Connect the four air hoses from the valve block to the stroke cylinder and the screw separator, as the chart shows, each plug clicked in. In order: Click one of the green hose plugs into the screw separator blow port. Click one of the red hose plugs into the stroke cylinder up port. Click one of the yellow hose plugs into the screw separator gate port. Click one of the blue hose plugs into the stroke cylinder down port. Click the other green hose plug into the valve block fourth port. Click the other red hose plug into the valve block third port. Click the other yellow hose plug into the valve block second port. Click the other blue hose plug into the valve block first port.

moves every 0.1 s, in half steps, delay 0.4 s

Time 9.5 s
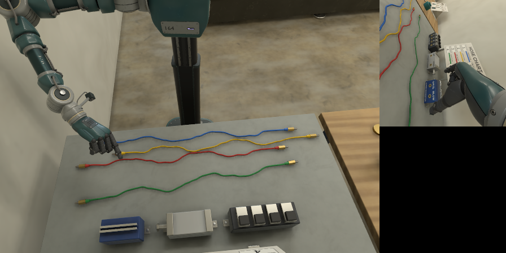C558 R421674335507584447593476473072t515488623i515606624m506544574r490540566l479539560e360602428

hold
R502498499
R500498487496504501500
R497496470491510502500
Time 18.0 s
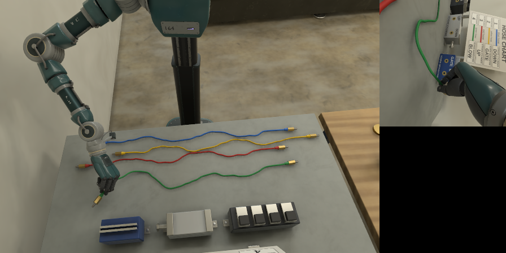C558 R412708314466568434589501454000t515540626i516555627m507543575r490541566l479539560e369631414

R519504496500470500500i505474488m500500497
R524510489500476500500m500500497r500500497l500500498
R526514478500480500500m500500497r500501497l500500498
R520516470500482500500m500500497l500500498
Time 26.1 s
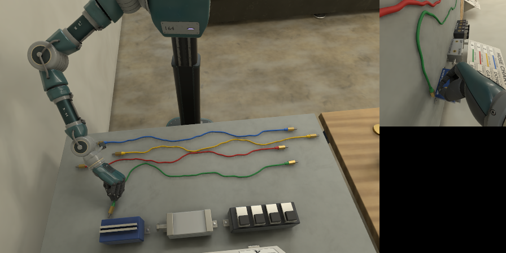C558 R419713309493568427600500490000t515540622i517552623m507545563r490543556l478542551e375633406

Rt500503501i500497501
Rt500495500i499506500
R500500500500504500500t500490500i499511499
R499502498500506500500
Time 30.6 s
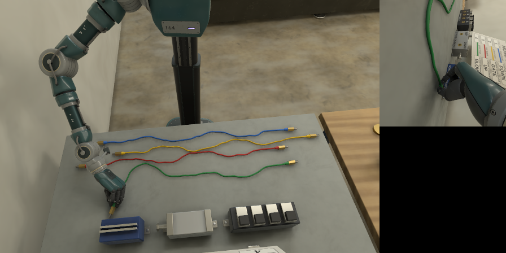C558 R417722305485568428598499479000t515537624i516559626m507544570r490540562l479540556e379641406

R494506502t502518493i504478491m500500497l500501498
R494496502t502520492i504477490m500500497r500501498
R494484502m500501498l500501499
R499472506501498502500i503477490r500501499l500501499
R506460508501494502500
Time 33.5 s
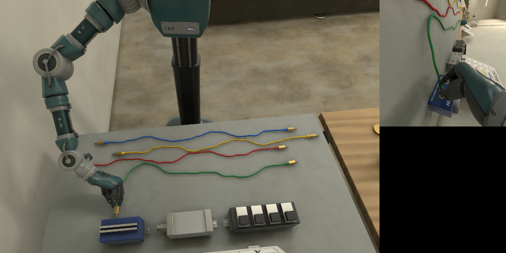C558 R422714304515566427598500520000t515536625i516558626m507546562r490543556l478542551e381634398

R506496491500506500500
R504496489501510502500t500517494i503484494
R505496486501510502500t500520492i503481492
R504496482t501522491i504478491
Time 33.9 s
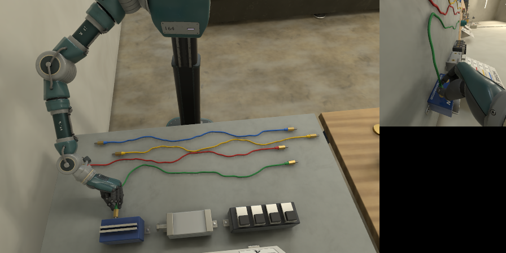C558 R422714301516567427598500521000t516536625i516558626m507546562r490543556l478542551e384635396

R505496479t502525489i505476489
R503494478t501527488i505473487
R503492473t501528487i506472486
R502494469t500527488
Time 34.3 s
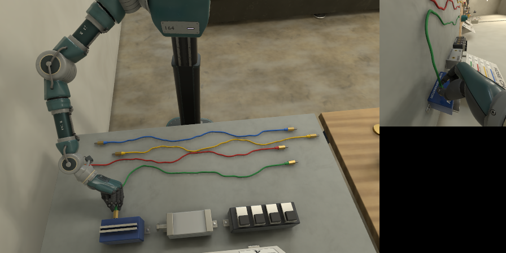C558 R422714300511567427599500516000t516537625i516557626m507546562r490543556l478542551e384634395

R502494469t501527487
R503494470
hold
hold
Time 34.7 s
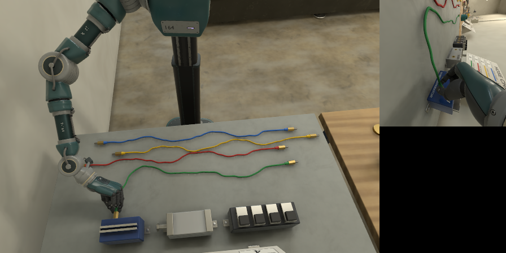C558 R422714298512568428599500516000t519538624i516558626m507546562r490543556l478542551e386635393

R500496487
R502498499
R502500506
R502502513
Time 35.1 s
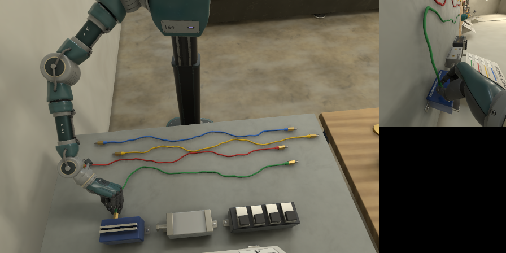C558 R422714297512568428599500516000t519538624i516558626m507546562r490543556l478542551e388635392

R504500512
hold
R504500509
hold
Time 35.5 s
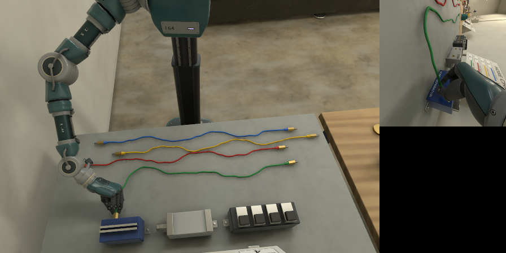C558 R422714297511567427599500516000t518537624i516557626m507546562r490543556l478542551e386635393

hold
R503500508t501515495i503485495
R502500506t501500500i500499500
Rt500499500i500501500
R502496506t500499499i499501499
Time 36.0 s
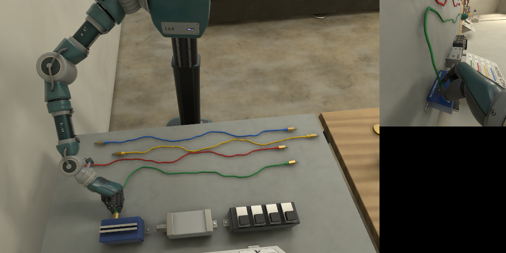C558 R422714298511567427599500515000t517537624i516557626m507546562r490543556l478542551e385635394

R501484512t500499499i500502499
R497470520500502500500t500498500i500502500
R494462532500508500500t499494500i499505500m500499504r500499504l500499503
R489462543500516500500m500500505
R482468556500526497500t498497500m500499504r500497504l501498506
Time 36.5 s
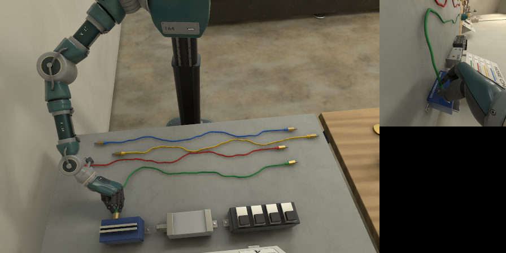C558 R422714299511567427599500515002t517535624i516559626m507546562r490543556l478542551e385635395

R474474559500534497500m499498505r500499505l500499503
R473484555500538497500m499500504r500499505l500500503
R475490543500538497500m499501504r500500504l500500502
R478496534502538499500i500499500m500500502
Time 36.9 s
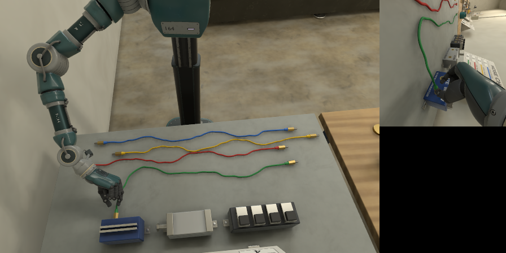C558 R421708304507567426600500510009t517530624i515564625m507545566r490542559l478541553e377629400

R479498528502538499500m500500502r500500501
R480500527502538499500m500500502l501500501
R479502528500538497500m500500502r500500501
R476500528502538499500
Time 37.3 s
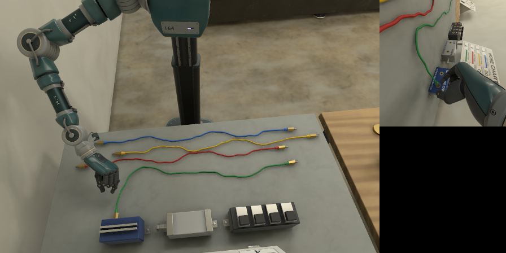C558 R414704315490568427599498485010t515530624i515565625m506544571r490540565l478540557e368625413

R474502529502538499500m500500501l500499501
R475500526500538500500
R476504528500538500500
R475502526500538500500
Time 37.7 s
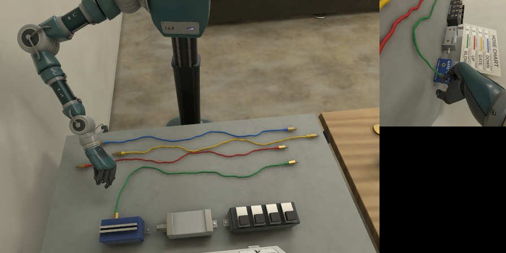C558 R409704320472569433591497459009t515530624i515564625m506544573r490540566l479540559e365627420

R475502526502540499500
R475502526503540500500
R476502525503538500500
R473502525501538502500
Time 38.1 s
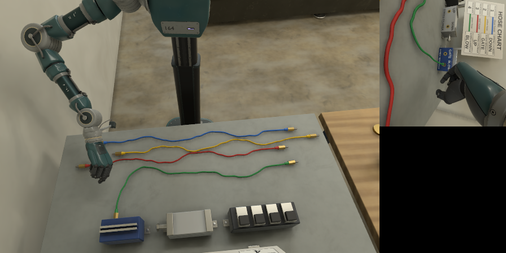C558 R403705326456570443577497436009t515530624i515564625m506544574r490540566l479539560e364630425

R473502525501538502500
R476506525502538503500
R478504521501538502500
R481506519503538500500
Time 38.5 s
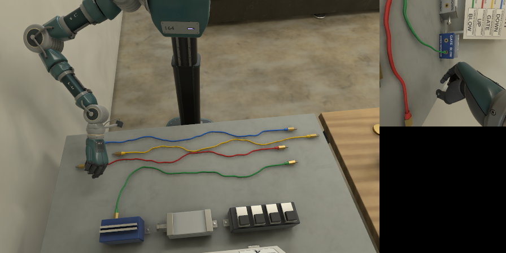C558 R396706332443571458557497418009t515530624i515564625m506544574r490540566l479539560e364632427

R481510519503536500500
R477518522501528502500
R470526530501520502500
R473532530501514502500
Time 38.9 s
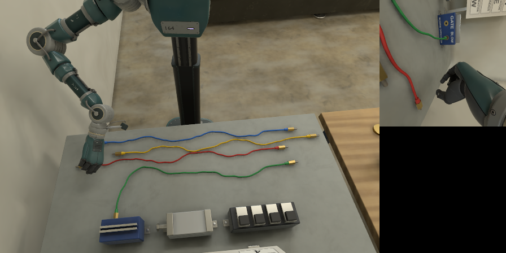C558 R391707337434571475533498406009t515530624i515564625m506544574r490540566l479539560e366635426

R479530525501510502500
R489524516
R496512508
R501504504
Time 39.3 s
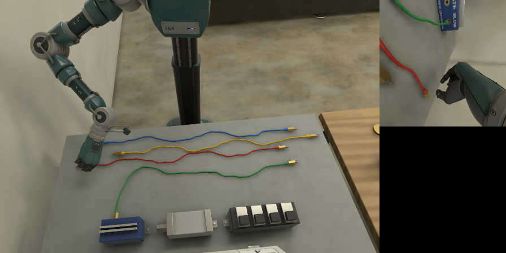C558 R385711342430571490513500401009t515530624i515564625m506544574r490540566l479539560e367638425

hold
hold
hold
R503512500
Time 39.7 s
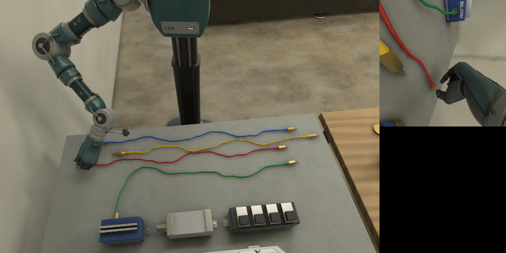C558 R382715345429570494509500400009t515530624i515564625m506544574r490540566l479539560e367639427

R503524500
R503530500
R503524500
R504520502
R504514502
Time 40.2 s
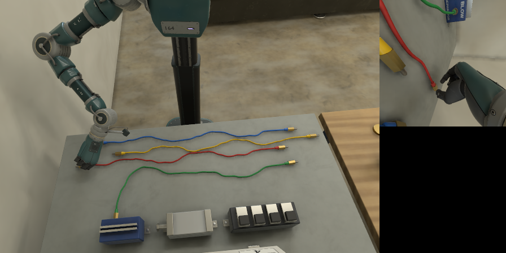C558 R382716345429570494509500400009t515530624i515564625m506544574r490540566l479539560e367639427

R502508503
R502508503
Rt501504500i501495500
hold
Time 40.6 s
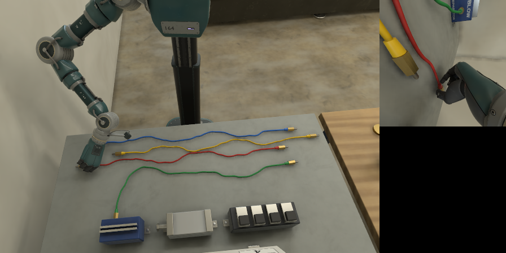C558 R382722345429570494509500400009t515530624i515564625m506544574r490540566l479539560e369642426

Ri501495500
Rt501504500i501494500
Rt500504500i501493499
Rt500499500i501492499
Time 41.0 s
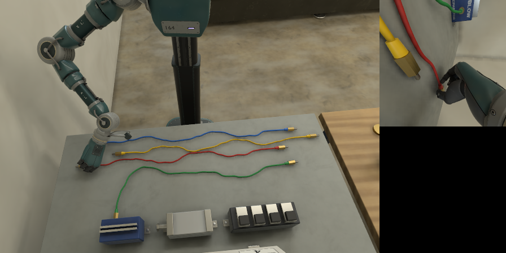C558 R382722345429570493509500400009t514530624i515563625m506544574r490540566l479539560e369643426

Rt500502499i501494498
Rt501506498i502489497m500500498r500500498l500500498
Rt501509498i502488496m500500497r500500497l501500497
Ri502487496m500500497
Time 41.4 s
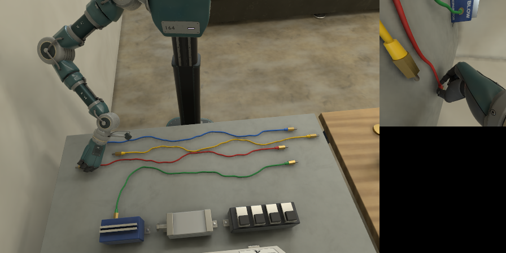C558 R382722344429570493509499400004t515534624i515561626m506544574r490540566l479539560e369643425

Rt500507498i502486496m500500497r500500497l501501497
Rt501508498i503485495m500500497r500500497
Rt501509497i503484494m500500497r500500497l500500498
R502508509t501511497i503482494m500500497r500500497l500500498
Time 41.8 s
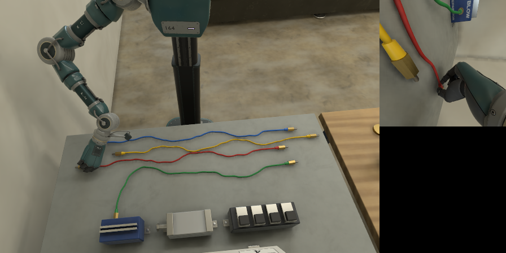C558 R382722344429570493509499400001t515536623i515560626m506544572r490540565l479539558e369643425

R502498509t501512496i503481493m500500497
R503484508i503480493m500500497r499501498l500501499e493486498
R511472504502496499500t502514495i504479492l500501499
R524462499500488500500t501514495i503483493m500500498l500501499
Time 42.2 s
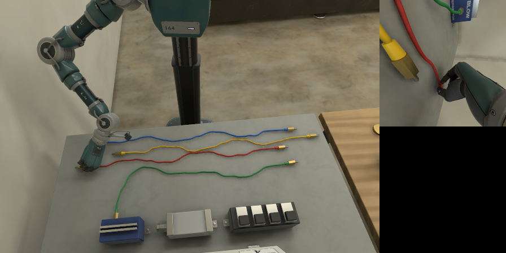C558 R382722344429570493509499400000t515537624i516559626m506544568r491540561l479539555e369643425

R546454496500478500500t501510497i502489496m500501498r500501498l500501498
R564444492500470500500
R576450491500468500500
R584466490500468500500m500500499r500501499
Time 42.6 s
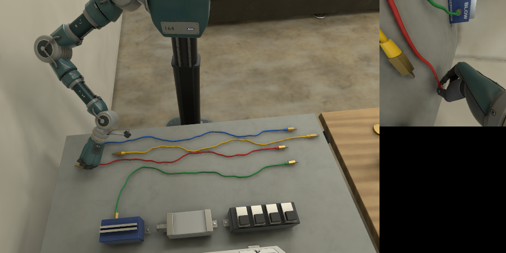C558 R383718345430571492511500401000t515535624i517556626m506544565r490541558l478541553e368641426

R592482487500466500500
R601492485500464500500e514510472
R607498486500462500500e519512466
R613498484500462500500e524518465
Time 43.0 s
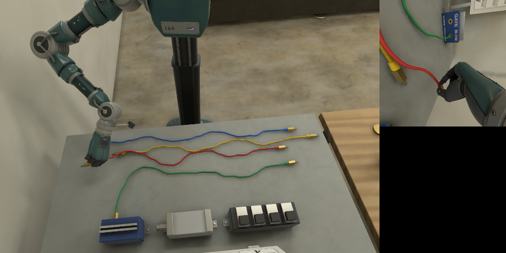C558 R396709343432571478531500405001t515535624i517557626m506545563r490541557l478541551e367637426

R613498484499462498500e528520464
R614500486499462498500t503512496r500501499e530518460
R613500484500462500500t503514495i501487495
R611498482500462500500t504516494i502484494
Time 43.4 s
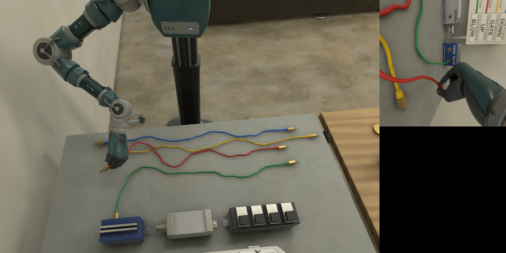C558 R417708339440570462554501416001t514535624i517557626m506545563r490542556l478541551e370640421

R611498482500462500500t504518493i503482493
R611500485499464498500t504520493i503481492e540508453
R613498484499464498500t504522492i503479491e544504448
R611500482499462498500i504479491e546502448
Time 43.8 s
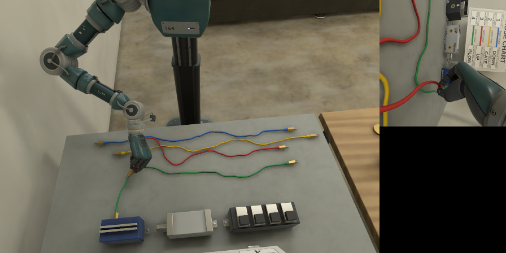C558 R440708334452570448574501433001t514535624i516556626m506545563r490543556l478541551e376644412

R611500482500462500500e550500446
R610498484500462500500t505521492i501478490e552494446
R604498486500462500500e552488446
R593498484499464498500e549482452
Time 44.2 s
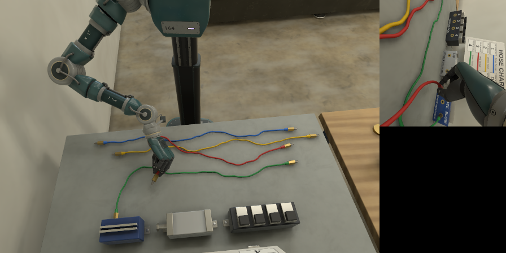C558 R462708330467570437589500454000t515536624i518556626m506545563r490543556l478541551e385646403

R567502486499468498500
R545502487500474500500
R533508481500482500500
R534510472502484499500t506519493i503482493
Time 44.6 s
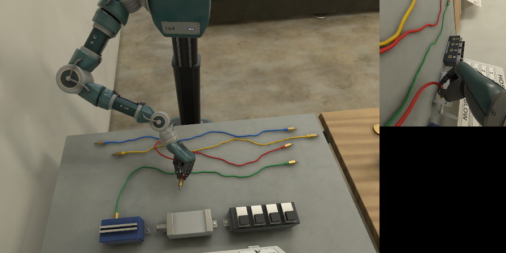C558 R484708326484570431598501479000t514536624i516556626m506545563r490543556l478541551e395645391

R529518466502484499500t506512496i502488496
R523518461500484500500t505515495i502486495
R511518464500486500500t504517494i502484494
R505512469500488500500t503519493i503481492
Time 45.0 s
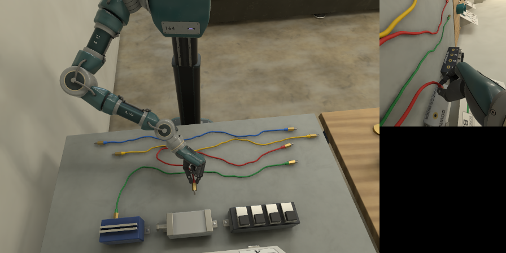C558 R494709321496570429600500495000t514536624i516556626m506545563r490543556l478541551e402642385

R503506483500492500500t503512496i502488496
R504502495t502510497i501490497
hold
hold
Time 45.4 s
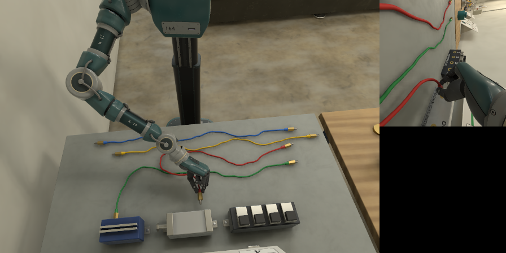C558 R498713313504570429600500506000t516536624i516557626m506545563r490543556l478541551e409638379

hold
hold
hold
R501502504
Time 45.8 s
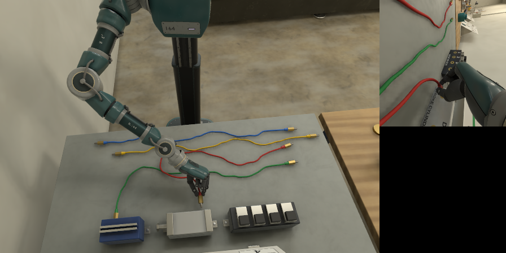C558 R498714312506570429600500508001t516535624i516557626m506545563r490543556l478541551e411637378

hold
R502500503
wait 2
R502498493t501514495i502487495
R502496486500502500500
R504496482t502514495
